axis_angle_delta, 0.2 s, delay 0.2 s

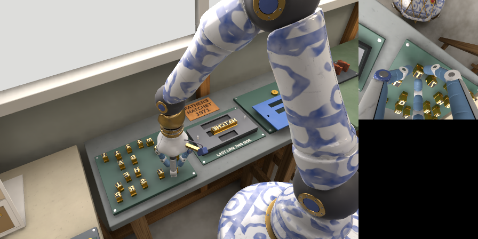R 422 25 29, 2 5 -100, 34 94 6, 26, tips 0 -21 147, 18 10 146, -18 10 147. Base. Camera 89 346 665, 49 -53 -69, -78 -63 -6

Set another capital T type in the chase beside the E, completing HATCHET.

position: 0.0 0.0 -0.2; rotation: 0.01 -1.00 -0.04 0.1; gripper: 1.9; thumb: 0.0 0.5 0.0; index: -0.3 -0.2 0.0; middle: 0.4 -0.2 0.0
base: 0.0 0.0 0.0
